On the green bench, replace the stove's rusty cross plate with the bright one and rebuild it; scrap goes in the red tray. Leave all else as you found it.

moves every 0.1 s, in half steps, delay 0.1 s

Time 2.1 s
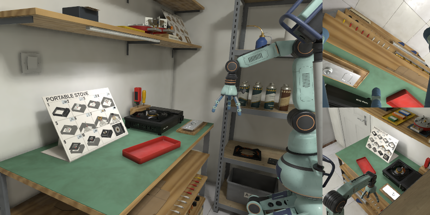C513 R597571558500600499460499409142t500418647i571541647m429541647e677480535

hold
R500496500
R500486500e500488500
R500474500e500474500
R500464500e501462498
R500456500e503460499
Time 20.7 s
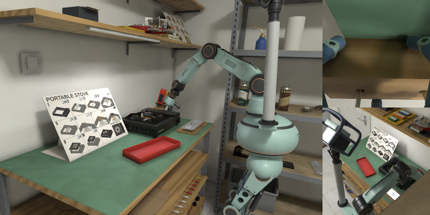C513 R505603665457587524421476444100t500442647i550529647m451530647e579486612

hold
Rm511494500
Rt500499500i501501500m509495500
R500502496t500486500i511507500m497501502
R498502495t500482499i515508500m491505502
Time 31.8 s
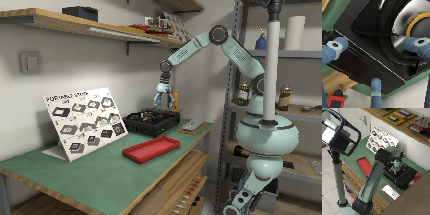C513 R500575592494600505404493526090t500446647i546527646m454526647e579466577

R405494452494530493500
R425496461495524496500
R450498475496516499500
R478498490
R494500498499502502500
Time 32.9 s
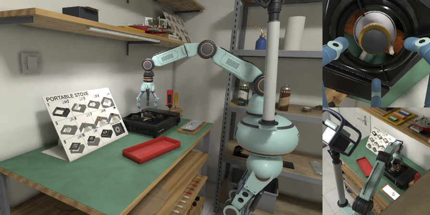C513 R480574582500600500412500547091t500446647i546527646m454527646e563486573

R504554495
R501554498
R500546500
R500536500
R500520500
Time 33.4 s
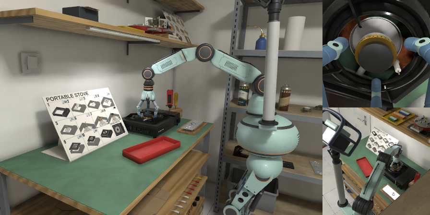C513 R481589581500600500412500548091t500446647i546527646m454527646e560491573

hold
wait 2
Rt500489500i512506500m490506500
Ri514508500
Ri514508499m491505500
Rt500490499i515509498m490505499
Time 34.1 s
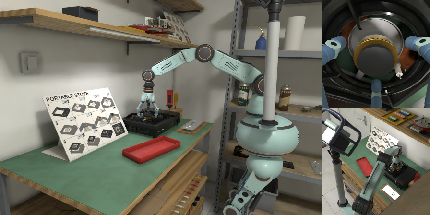C513 R481589581500600500412500548096t500443647i548528648m452528647e560491573

Rt500489499i517510498m488506499
Rt500487498i518511496m486507498
Rt500485498i519512496m484508498
Rt500484497i521512495m483508497
Rt500482497i522513494m481509497
R500502500t500481497i524514494m479510496
Rt500479496i525515492m478511495
Rt500477496i526516492m476512495
Rt500475495i528517491m475513494
Rt500474495i529518490m473514493
Ri531519489m472514492
Rt500473494i532520488m470515491
Ri533521488m469516491
R500502500499500497500t500472493i534521487m467517489
Rt500471493i536522486m466518489
Rt500470492i537523485m464519487
Ri538524484m463519486
Rt500469492i540525483m462520486
Rt500468492i541525482m460521485
Rt500468491i542526481m459522483
Rt500467491m458523482
Ri543527480m457523481
Rt500466491m456524481
Rt500466490m455524480
Rt500465490
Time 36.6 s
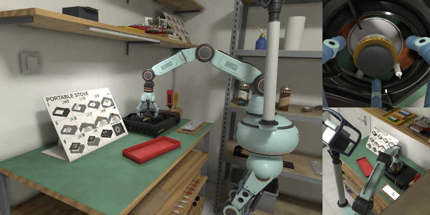C513 R481589581499600501412499547098t500442646i549528648m451529648e560491573

hold
hold
hold
Rm455523480
hold
hold
hold
Ri543526480
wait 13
R502492501
R502472501
R500454500t500465490
R500446500
R500454500
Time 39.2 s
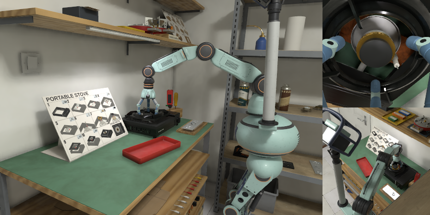C513 R481582581500600500412500547100t500441646i549529648m449528647e562489573

R500476500
Rt500466491m458525481
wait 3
Rt500467491m458526481
hold
hold
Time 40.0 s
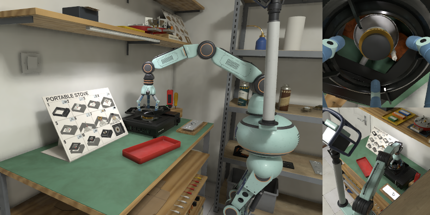C513 R481578581500600500412500547100t500441645i550529647m449528648e563487572

Ri543525481
Rm458526481
Rt500467492
R502496494500498500500
R509486476499486502500m458526481
R516476452500472504500
R525480428502458505500
R530488413502450505500
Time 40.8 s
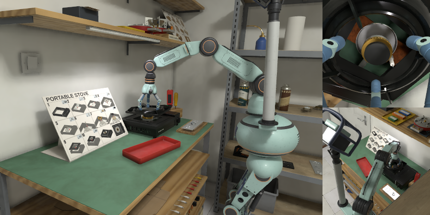C513 R484575572497600501404497529100t500441646i550529647m449528648e566480568

R526494424501456503500
R520496446499470502500
R510498474499486502500t500468492m459526481
Rm459527481
hold
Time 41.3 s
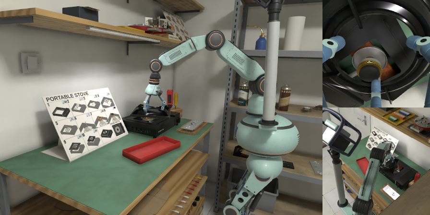C513 R488574559495600501400494506100t500441645i550529647m450529648e570474562

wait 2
Ri542526481
hold
B500502500
B500504500
B500505500
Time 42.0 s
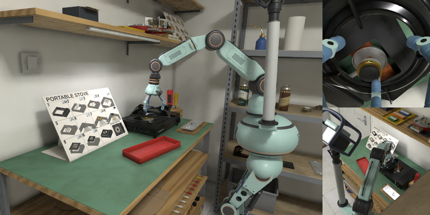C513 R488574559495600500400495506100t500442645i550529647m450529648e570474562

B500507500
B500508500
B500509500
Rt500468493 B500509500
B500510500
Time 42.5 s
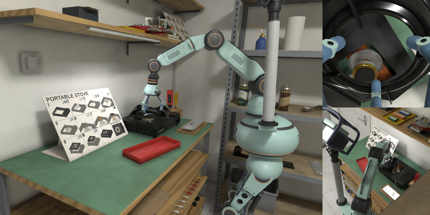C513 R486574556495600500400495506100t500442646i550529647m450529648e568474559

B500510500
Rt500468492 B500510500
B500510500
Rt500467492 B500509500
B500508500
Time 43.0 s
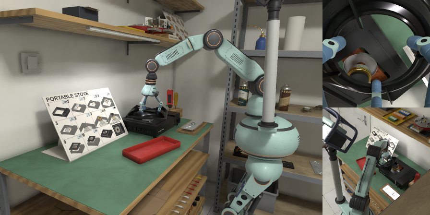C513 R483574550495600500400495506100t500442646i550529648m450530648e565474553

Ri542525481 B500508500
B500507500
B500505500
Rt500466491 B500503500
Rm458525481 B500502500
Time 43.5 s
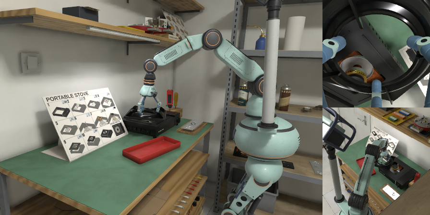C513 R481574547495600500400495506100t500442646i550529648m450530648e564474550

hold
B500501500
Rt500465491 B500503500
B500505500
B499506500
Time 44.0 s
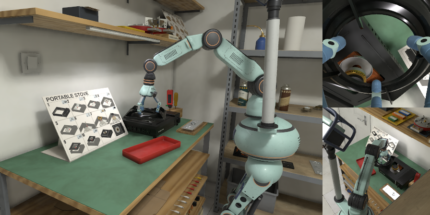C513 R481574547495600500400495506100t500442646i550529648m450529648e563474550

B499507500
Rt500465490 B500508500
B500509500
Ri542525481m458525481 B500510500
B500510500
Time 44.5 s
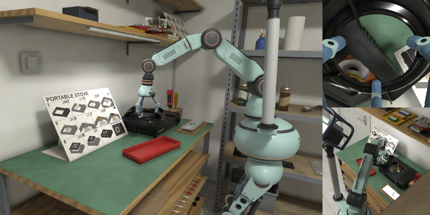C513 R479574543495600500400495506100t500442646i550529648m450529648e561474546

B500510500
B500510500
Ri542525481 B500510500
B500509500
B500508500
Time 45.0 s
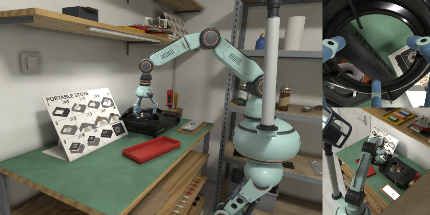C513 R476574538495600500400495506100t500442646i550529648m450529648e559474541

B500507500
B500506500
B500504500
B500503500
hold
